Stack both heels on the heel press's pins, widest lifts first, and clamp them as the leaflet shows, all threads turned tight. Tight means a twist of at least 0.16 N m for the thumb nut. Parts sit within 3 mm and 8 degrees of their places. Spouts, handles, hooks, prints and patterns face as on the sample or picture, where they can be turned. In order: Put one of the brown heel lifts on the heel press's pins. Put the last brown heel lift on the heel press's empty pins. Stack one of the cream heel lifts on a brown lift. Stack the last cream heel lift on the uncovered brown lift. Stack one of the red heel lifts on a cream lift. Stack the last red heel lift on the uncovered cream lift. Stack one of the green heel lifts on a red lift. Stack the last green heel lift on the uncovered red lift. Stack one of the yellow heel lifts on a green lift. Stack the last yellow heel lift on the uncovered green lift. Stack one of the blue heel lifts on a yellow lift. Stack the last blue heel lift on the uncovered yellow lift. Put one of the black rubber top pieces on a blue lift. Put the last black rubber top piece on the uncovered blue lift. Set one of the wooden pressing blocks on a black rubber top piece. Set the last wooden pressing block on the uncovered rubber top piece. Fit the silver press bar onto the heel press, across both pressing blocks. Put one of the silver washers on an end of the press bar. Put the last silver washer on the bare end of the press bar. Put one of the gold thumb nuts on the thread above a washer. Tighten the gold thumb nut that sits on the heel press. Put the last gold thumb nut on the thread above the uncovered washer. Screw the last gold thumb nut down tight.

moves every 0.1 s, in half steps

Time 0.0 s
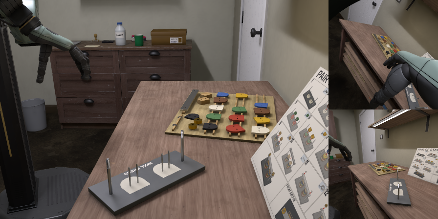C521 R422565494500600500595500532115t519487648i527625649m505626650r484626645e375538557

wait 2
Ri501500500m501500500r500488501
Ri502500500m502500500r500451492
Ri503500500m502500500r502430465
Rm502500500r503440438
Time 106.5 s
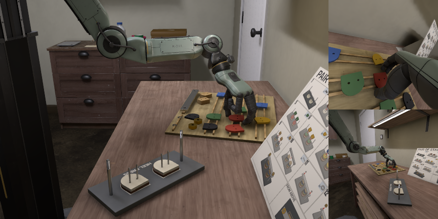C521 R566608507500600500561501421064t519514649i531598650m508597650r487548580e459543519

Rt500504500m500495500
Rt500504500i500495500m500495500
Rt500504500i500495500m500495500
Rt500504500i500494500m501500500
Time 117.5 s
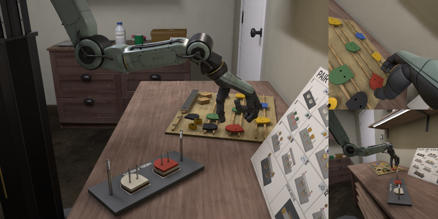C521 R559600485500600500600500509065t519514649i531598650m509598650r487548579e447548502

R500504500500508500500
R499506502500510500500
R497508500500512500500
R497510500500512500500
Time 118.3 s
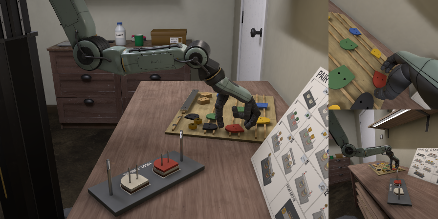C521 R558606485500600500600500496065t519514649i531598650m509598650r487548579e445549504

R500520500
R500510500
R500502500
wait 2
Rt500504500i500497500m500497500
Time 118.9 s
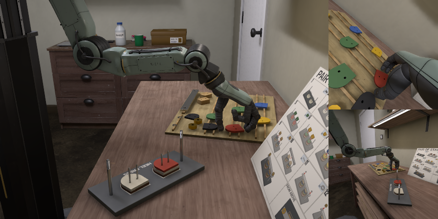C521 R558608485500600500600500496065t519514649i531598650m509598650r487548579e445549504

Rt500505500i500495500m500495500
Rt500505500
Rt500504500i500495500m500495500
Rt500504500i500494500m500495500
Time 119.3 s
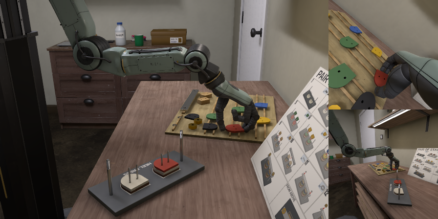C521 R558608485500600500600500496054t520519649i531592650m509593650r487548579e445549504

Rt500504500i500494500m500495500
Rt500499500i500494500m500501500
Ri500494500
Rt500503499i500498499m500498499
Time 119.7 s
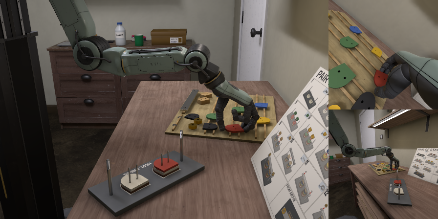C521 R558608485500600500600500496053t519518649i531587651m509593650r487548579e445549504

Rt500509499i500497499m500495499r500500499
Rt501513499i499496499m499494499r500500496
Rt501512499i499495499
Ri499494499m500495499r500500496
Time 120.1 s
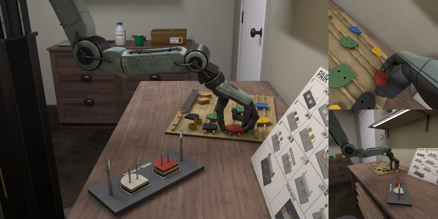C521 R558608485500600500600500496050t520520649i531588650m508591650r487548576e445549504

Rm500494499r500500497
Rr500500497
Rr500501497
hold
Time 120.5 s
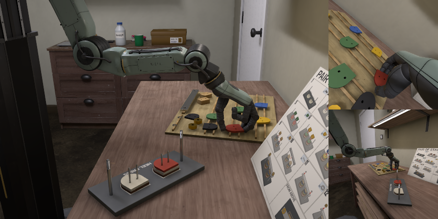C521 R558608485500600500600500496049t520520649i531587650m508591650r487549572e445549504

R500494500r500501497
R500480500
R495464496500502500500r500501497
R488452489500506500500
